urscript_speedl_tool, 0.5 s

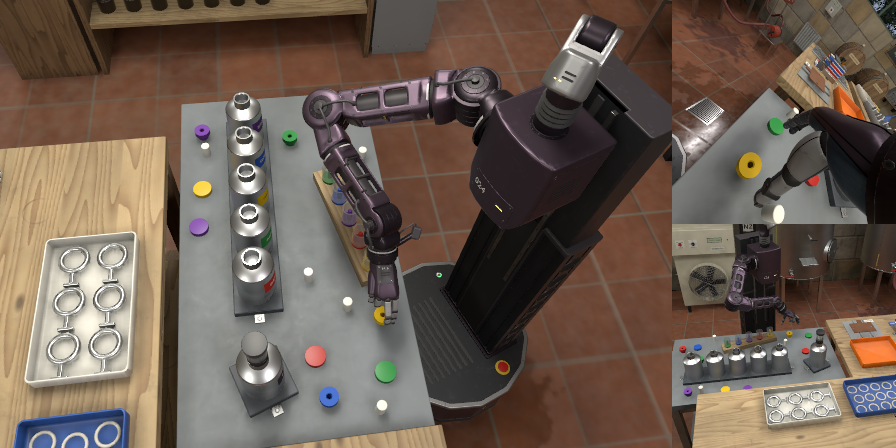R 150 1135 509, 0 100 0, 11 0 -99, 81, tips 13 -11 103, 20 89 104, 5 90 105, -9 34 56, -18 33 50. Base. Camera 1250, 3 85 53, 100 -4 0

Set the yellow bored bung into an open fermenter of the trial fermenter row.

speedl(in_tool([0.004, 0.003, 0.043, 0.01, 0.01, 0.00]), a=5)
rq_move(47)
set_thumb([0.000, 0.023, 0.002])
set_index([0.000, -0.018, 0.002])
set_middle([0.000, -0.024, 0.000])
set_ring([0.000, 0.000, 0.000])
set_little([0.000, 0.000, 0.000])
set_base([0.000, 0.000, 0.000])
